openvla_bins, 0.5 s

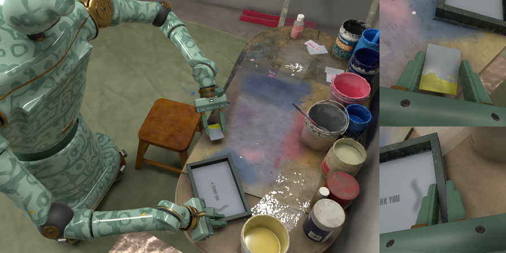R 96 286 1030, 74 22 64, 24 79 -56, 12. L 91 12 1207, 18 98 11, -97 20 -13, 49. Camera 1012, -1 -61 -79

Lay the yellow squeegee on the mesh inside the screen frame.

128 128 128 128 128 128 0 123 168 64 132 128 127 90
